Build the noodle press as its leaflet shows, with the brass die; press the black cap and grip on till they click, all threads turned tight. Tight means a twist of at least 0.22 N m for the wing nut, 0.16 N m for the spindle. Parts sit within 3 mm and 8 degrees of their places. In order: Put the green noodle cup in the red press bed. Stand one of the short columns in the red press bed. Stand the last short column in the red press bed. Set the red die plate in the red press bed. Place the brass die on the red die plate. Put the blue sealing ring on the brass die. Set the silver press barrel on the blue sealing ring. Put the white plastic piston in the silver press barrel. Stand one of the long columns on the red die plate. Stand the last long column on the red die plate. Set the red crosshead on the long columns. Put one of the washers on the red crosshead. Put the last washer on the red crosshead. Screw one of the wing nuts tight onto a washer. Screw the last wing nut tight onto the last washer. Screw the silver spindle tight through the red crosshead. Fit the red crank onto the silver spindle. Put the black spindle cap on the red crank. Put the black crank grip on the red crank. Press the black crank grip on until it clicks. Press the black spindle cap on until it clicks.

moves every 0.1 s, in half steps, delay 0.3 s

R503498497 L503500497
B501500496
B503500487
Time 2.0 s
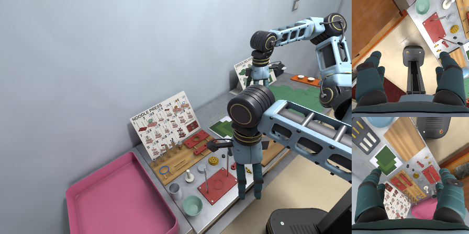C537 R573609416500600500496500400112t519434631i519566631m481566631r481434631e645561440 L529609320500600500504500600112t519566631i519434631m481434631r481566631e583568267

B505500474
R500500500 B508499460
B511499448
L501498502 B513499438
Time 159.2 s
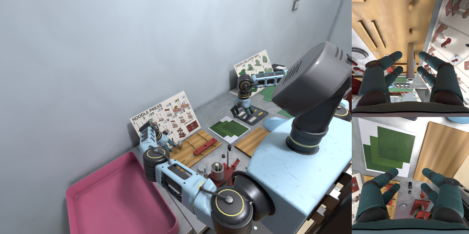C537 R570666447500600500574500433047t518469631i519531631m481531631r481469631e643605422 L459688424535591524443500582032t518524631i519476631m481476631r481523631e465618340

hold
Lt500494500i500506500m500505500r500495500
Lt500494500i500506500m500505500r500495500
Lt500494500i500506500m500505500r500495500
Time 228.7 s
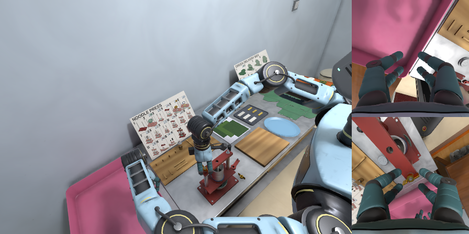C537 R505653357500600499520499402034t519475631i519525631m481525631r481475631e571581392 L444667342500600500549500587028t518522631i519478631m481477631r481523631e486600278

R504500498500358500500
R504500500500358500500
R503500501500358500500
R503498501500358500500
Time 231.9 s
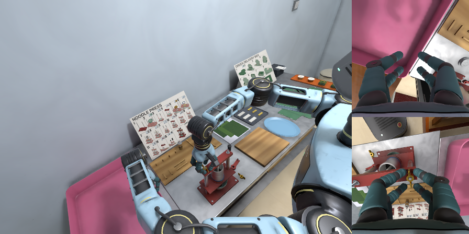C537 R505652357499600500411499454010t519486631i519512631m481513631r481487631e569598400 L444667342500600500549500587028t518522631i519478631m481477631r481523631e486600278

R504500500t500499500i500496500m500501500r500504500
R505500502500506500500i500499500r500504500
R504500500500544500500t500511495i500483491m500481491r500516492
R504500500500592500500t500524487i500466475m500464476r500532477e500488496
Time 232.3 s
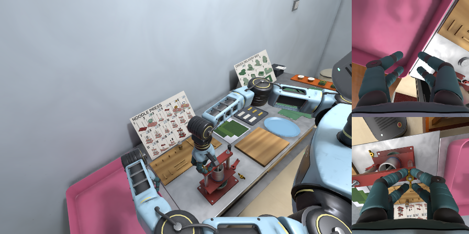C537 R505652357499600500411499454002t519489631i519507631m481511631r481491631e569598400 L444667342500600500549500587028t518522631i519478631m481477631r481523631e486600278

R504500500500630500500t500533477i500456456m500454457r500542459
R504498500500646500500i500457457m500455458r500541460
R504498500500650500500t500530479i500458458m500456459
R504498500500652500500
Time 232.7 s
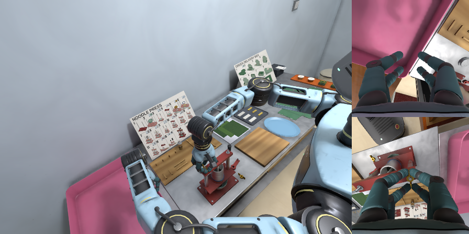C537 R505653357499600500401499483000t518491630i519505630m481508631r481495630e569597400 L444667342500600500549500587028t518522631i519478631m481477631r481523631e486600278

R504498500500652500500
R504498500500652500500
R504498500501652502500
R503498501501654502500e502478488
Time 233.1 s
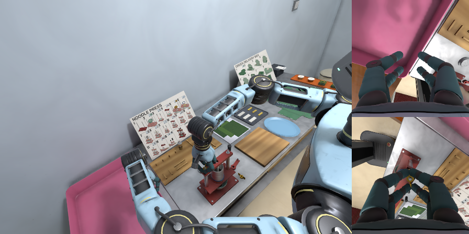C537 R505653357500600500423500564000t518491629i519504630m481508630r481495630e569594399 L444667342500600500549500587028t518522631i519478631m481477631r481523631e486600278

R503498501501654502500
R503498501500652500500
R503498501500652500500
R503498501500652500500
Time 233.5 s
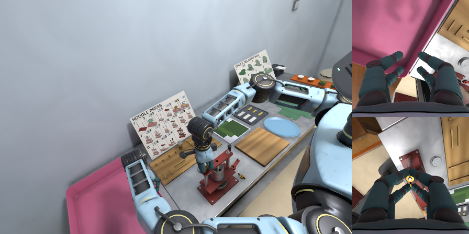C537 R505653357500600501500499600000t518491629i519504630m481508630r481495630e570591398 L444667342500600500549500587028t518522631i519478631m481477631r481523631e486600278

R503498501501652502500
R503498501501652502500
R503498501501652502500
R503498501500652500500
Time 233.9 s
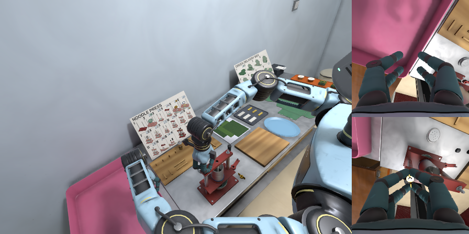C537 R505653357501600501577499564000t518491629i519504630m481508630r481495630e570589397 L444667342500600500549500587028t518522631i519478631m481477631r481523631e486600278

R503498503500654500500
R503498503500654500500e503476481
R503498503502652499500
R503498503502652499500
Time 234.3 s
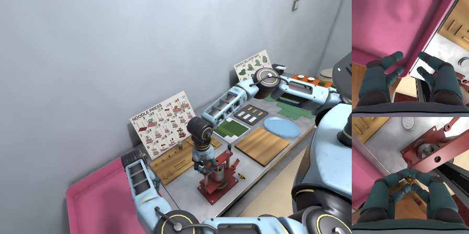C537 R505653357501600500598499482000t518491629i519504630m481508630r481495630e570586395 L444667342500600500549500587028t518522631i519478631m481477631r481523631e486600278

R503498503502652499500
R503498503500652500500
R505498502500652500500
R505498502500652500500
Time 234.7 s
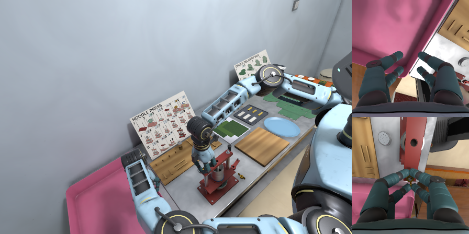C537 R505653357501600499548499413000t518492629i519504630m481508630r481495630e571581392 L444667342500600500549500587028t518522631i519478631m481477631r481523631e486600278

R505498502502652499500
R505498502502648499500t500525485i500463469m500461469r500535471
R505498502502610499500t500510495i500483491m500483491r500516491
R505498502500564500500t500499500i500501500m500501500r500499500
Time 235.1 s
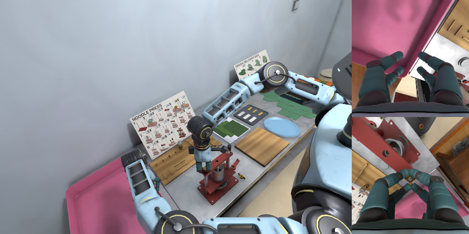C537 R505653357500600499464499407000t518491629i519504630m481508630r481495630e572577389 L444667342500600500549500587028t518522631i519478631m481477631r481523631e486600278

R505498502500526500500t500497500i500503500m500503500r500497500
Rt500496500i500504500m500504500r500495500
Rt500484500i500519499m500514499r500481500
Rt500485501i500520499m500516499r500483501
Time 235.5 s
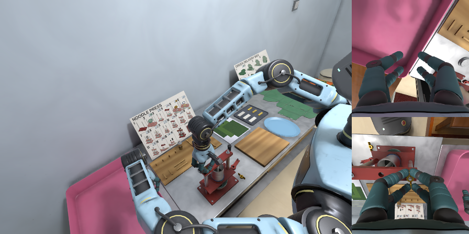C537 R505653357500600499418499443001t518490630i519506631m481510631r481494630e573574386 L444667342500600500549500587028t518522631i519478631m481477631r481523631e486600278

Rt500491501i500514500m500512500
Rm500504500
R502498499500478500500
R502498499500434500500
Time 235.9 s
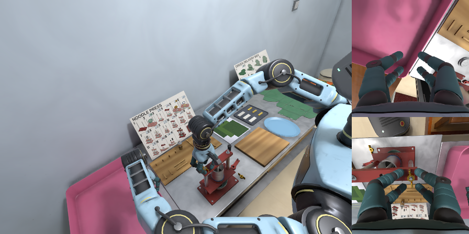C537 R505653358500600499417499445031t518475630i519523630m481524631r481479631e573574386 L444667342500600500549500587028t518522631i519478631m481477631r481523631e486600278

R502498499500390500500
R503500501500364500500
R503500501500356500500
R504500500500354500500
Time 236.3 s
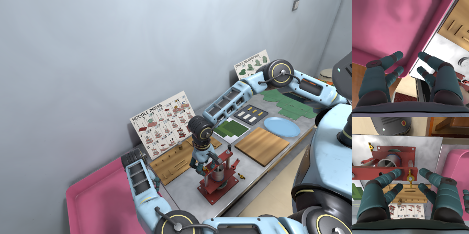C537 R505653357500600499429500429034t518475631i519525631m481525631r481476631e573576387 L444667342500600500549500587028t518522631i519478631m481477631r481523631e486600278

R504500498500352500500e493522514
R504498498501352502500
R503498501500352500500
R504498500500354500500
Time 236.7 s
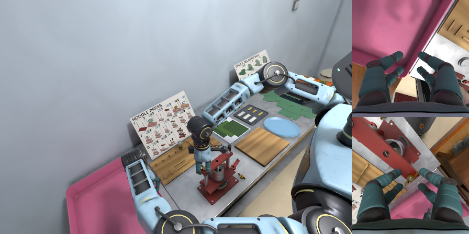C537 R505653357501600500504499400034t518475631i519525631m481525631r481475631e571580391 L444667342500600500549500587028t518522631i519478631m481477631r481523631e486600278

R503500501500354500500
R504500500498352501500
R504500500498352501500
R504498500500352500500
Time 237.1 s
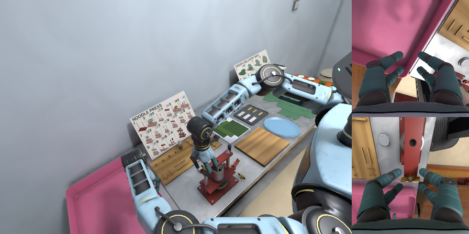C537 R505653357501600500578499437034t518475631i519525631m481525631r481475631e571584394 L444667342500600500549500587028t518522631i519478631m481477631r481523631e486600278

R504500498500352500500
R502498499501352502500
R503500501500352500500
R503498501498354501500
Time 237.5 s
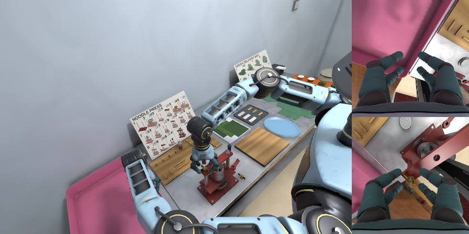C537 R505653357501600500598499518034t518475631i519525631m481525631r481475631e570588396 L444667342500600500549500587028t518522631i519478631m481477631r481523631e486600278

R504500500500354500500
R504498500498354501500e498514505
R504500500500352500500
R503498501500352500500
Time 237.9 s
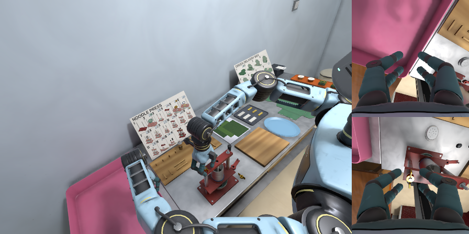C537 R505653357501600501551499586034t518475631i519525631m481525631r481475631e569591398 L444667342500600500549500587028t518522631i519478631m481477631r481523631e486600278

R503500501500352500500
R502498499498352501500
R503498501498352501500
R504500500500352500500
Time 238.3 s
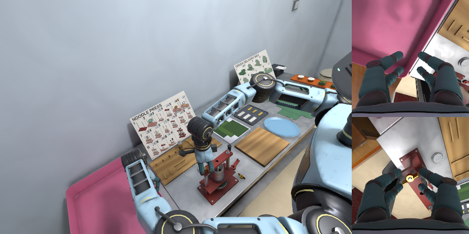C537 R505653357500600501469499595034t518475631i519525631m481525631r481475631e569594399 L444667342500600500549500587028t518522631i519478631m481477631r481523631e486600278

R504500500500352500500
R504500498500354500500
R503498501500366500500
R503498501500396500500
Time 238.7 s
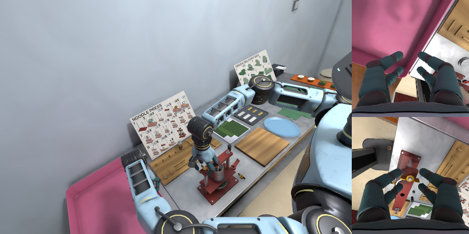C537 R505653357500600500408500539034t518475631i519525631m481525631r481475631e569596400 L444667342500600500549500587028t518522631i519478631m481477631r481523631e486600278

R503498501500422500500
R505500496500440500500e496530500
R504500500500456500500e492574501
hold
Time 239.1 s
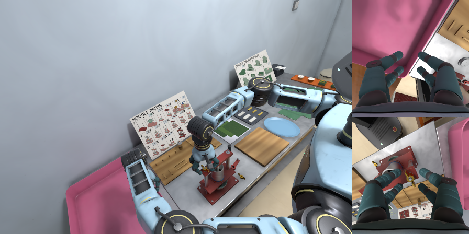C537 R505653357500600500405500468034t518475631i519525631m481525631r481475631e569598400 L444667342500600500549500587028t518522631i519478631m481477631r481523631e486600278

R502500506
Re499520498
hold
R504498498
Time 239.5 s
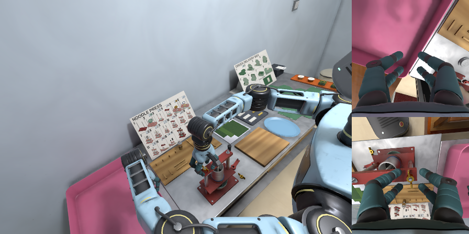C537 R505653357500600499415500447034t518475631i519525631m481525631r481475631e568607401 L444667342500600500549500587028t518522631i519478631m481477631r481523631e486600278

hold
hold
hold
Re503484501
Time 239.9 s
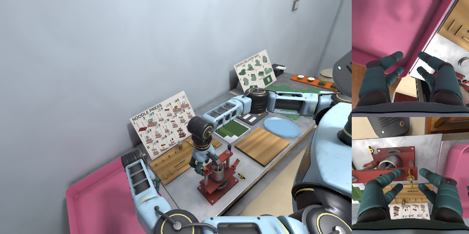C537 R505653357500600500415500447034t518475631i519525631m481525631r481475631e568608401 L444667342500600500549500587028t518522631i519478631m481477631r481523631e486599278

Ri500499500r500501500e502470499
Rt500504500i500496500m500496500r500505500
R503498501500504500500e504476500
Rt500504500i500496500m500496500e501482497
Rt500504500i500496500m500496500r500504500
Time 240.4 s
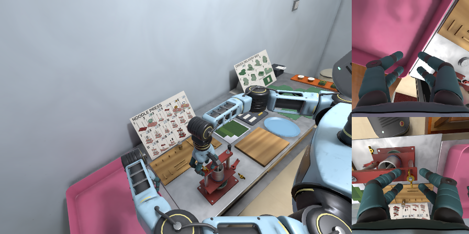C537 R505653357500600500415500447032t518476631i519524631m481525631r481477631e568605401 L444667342500600500549500587028t518522631i519478631m481477631r481523631e486600278

R504500500500502500500t500504500i500496500m500496500r500504500
R504498498t500504500i500496500m500496500r500504500
R504498498500530500500t500504500i500496500m500496500r500504500
R504498500500574500500t500504500i500496500m500496500r500504500
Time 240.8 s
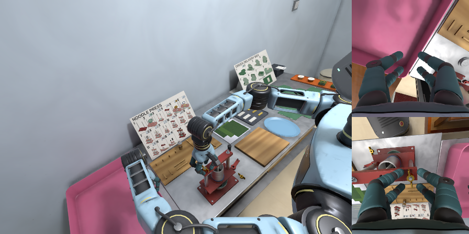C537 R505653357500600500414500448022t518481631i519520631m481520631r481482631e568603401 L444667342500600500549500587028t518522631i519478631m481477631r481523631e486600278

R503498501500614500500t500504500i500496500m500496500r500504500
R503498501501636502500t500499500i500496500m500499500r500504500
R503500501501644502500i500496500m500501500r500504500
R503500501501646502500i500496500r500504500
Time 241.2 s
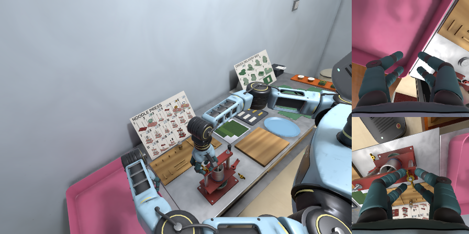C537 R505653357500600500402500479014t518485631i519515631m481516631r481486631e568602401 L444667342500600500549500587028t518522631i519478631m481477631r481523631e486600278

R503500501500644500500i500501500r500504500
R502500499500644500500r500504500
R502500499500644500500t501500500r500502500
R502500499501646502500t500514494i500478490m500479491r500519489
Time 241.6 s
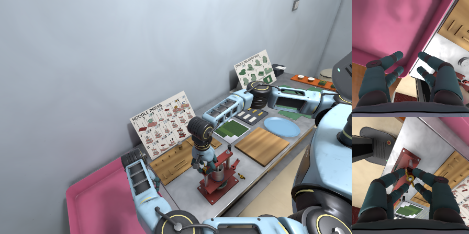C537 R505653357500600500418500558013t518483631i519511631m481517631r481491631e568601400 L444667342500600500549500587028t518522631i519478631m481477631r481523631e486600278

R503498501501646502500t500527486i500461474m500461476r500535474
R504498500501646502500t500533478i500457461m500455463r500539461
R503496503500644500500t500529481i500465468m500459465r500538462
R503496501500644500500t500528482m500460466
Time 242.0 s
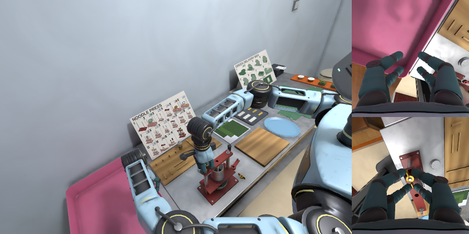C537 R505653357500600501488499599000t518488629i519503627m481512629r481497629e568600400 L444667342500600500549500587028t518522631i519478631m481477631r481523631e486600278

R503496501500644500500t500527483
R504496500501646502500r500538462
R504496500501646502500
R503496501503646501500
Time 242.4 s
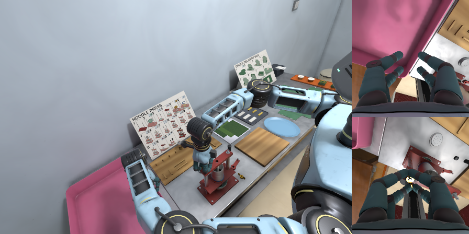C537 R505654357501600500565499576000t518489628i519502627m481511629r481497628e568599400 L444667342500600500549500587028t518522631i519478631m481477631r481523631e486600278

R503496501502644499500
R503496501500644500500
R503496501500644500500
R503496501500644500500
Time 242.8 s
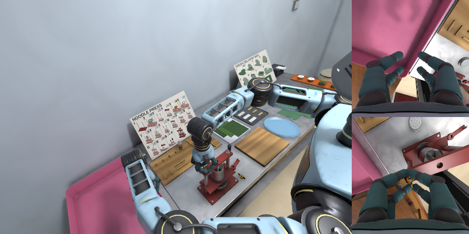C537 R505654357501600500600499502000t518489628i519502627m481511629r481497628e569598400 L444667342500600500549500587028t518522631i519478631m481477631r481523631e486600278

R503496501502646499500
R503496501502646499500
R503496501502646499500
R503496501500644500500i500465467
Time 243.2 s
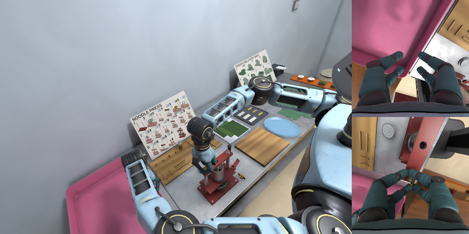C537 R505654357501600499569499428000t518489628i519502627m481511629r481497628e569596400 L444667342500600500549500587028t518522631i519478631m481477631r481523631e486600278

R503496501500644500500
R503496501500644500500
R503496501500630500500
R503496501500608500500e500480489
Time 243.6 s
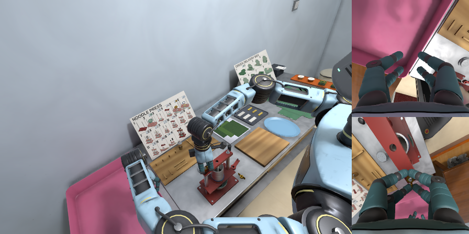C537 R505654357500600499493499400000t518489628i519502627m481511629r481497628e569593399 L444667342500600500549500587028t518522631i519478631m481477631r481523631e486600278

R506498498501584497500e509426453
R506498500501572497500e517386411
R503496503500558500500t500514493i500479486m500476486r500523484e520390403
R503496503501538502500t501500500i500500501m500500501r500500501
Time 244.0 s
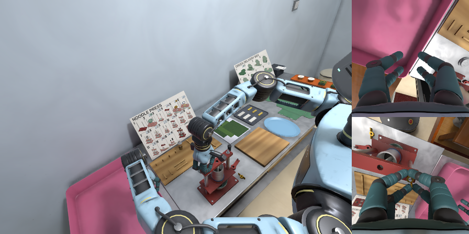C537 R505654357500600499432499426000t518489628i519502627m481511629r481497628e570588397 L444667342500600500549500587028t518522631i519478631m481477631r481523631e486600278

Rt500498500i500502500m500502500r500498500
Rt500497500i500504500m500504500r500496500
R502498504t500490501i500516501m500510500r500483501
Rt500486501i500521502m500512500r500480501
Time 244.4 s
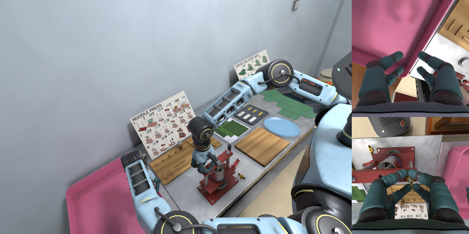C537 R505653357500600500416500446002t518487629i519504628m481513630r481496629e573574385 L445666341500600500549500587028t518522631i519478631m481477631r481523631e486600278

Rt500492502i500517503m500510501r500484502
Ri500509502m500504501
R504498498500492500500
R504500500500452500500
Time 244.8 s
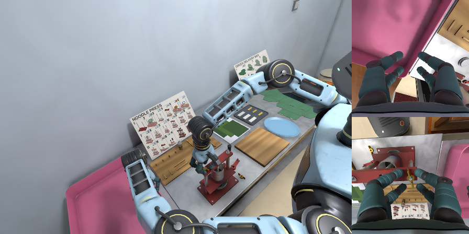C537 R505653357500600500416500446031t518475630i519522630m481524630r481479630e573574385 L444667342500600500549500587028t518522631i519478631m481477631r481523631e486600278

R503498501498406501500
R503498501498372501500t500499500r500499500
R503498501500356500500
R503498501500352500500
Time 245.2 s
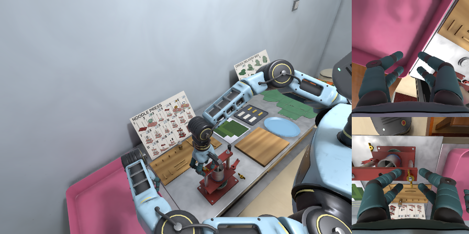C537 R505653357500600500429500429033t518476631i519525631m481525631r481476631e573575386 L444667342500600500549500587028t518522631i519478631m481477631r481523631e486600278

R503498501500350500500e492526518
R503498501500352500500
R502498499500352500500
R504500500500352500500
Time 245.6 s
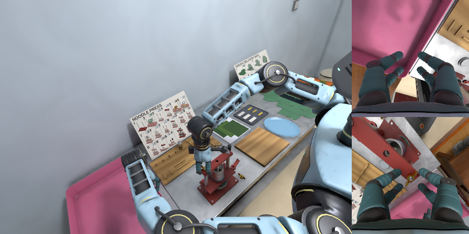C537 R505653357501600499506499400034t518475631i519525631m481525631r481475631e572580391 L444667342500600500549500587028t518522631i519478631m481477631r481523631e486600278

R504500500498350501500
R504500500498350501500
R502498499498350501500
R502498499501352502500
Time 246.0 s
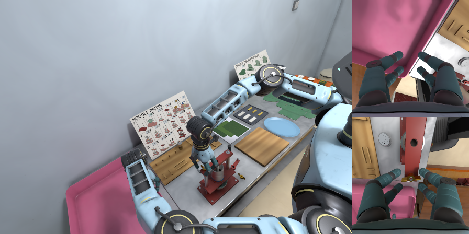C537 R505653357501600500579499439034t518475631i519525631m481525631r481475631e571584394 L444667342500600500549500587028t518522631i519478631m481477631r481523631e486600278

R504500500501352502500
R504500500501352502500
R504500500500350500500
R503498501500350500500e497516503
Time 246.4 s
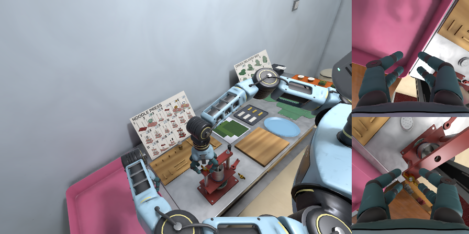C537 R504653357501600500598499520034t518475631i519525631m481525631r481475631e570588396 L444667342500600500549500587028t518522631i519478631m481477631r481523631e486600278

R503498501500350500500
R504498500500350500500
R504498498500352500500
R504500500500352500500
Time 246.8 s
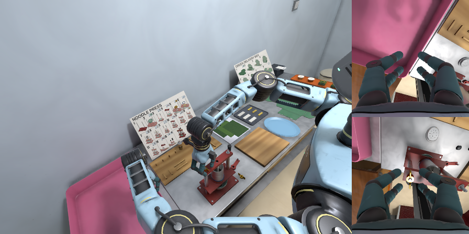C537 R504653358500600501548499588034t518475631i519525631m481525631r481475631e569590397 L444667342500600500549500587028t518522631i519478631m481477631r481523631e486600278

R503498501498352501500
R503500501500350500500
R502498499500350500500
R504500500500350500500
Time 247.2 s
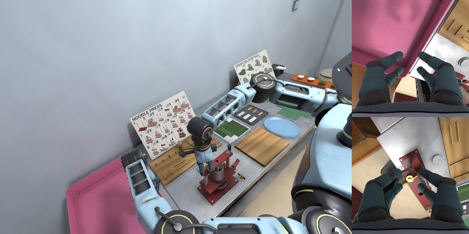C537 R505653357500600501465499594034t518475631i519525631m481525631r481475631e569593399 L444667342500600500549500587028t518522631i519478631m481477631r481523631e486600278

R504498500500350500500
R504500500500352500500
R503500501500354500500e497508499
R503500501500372500500
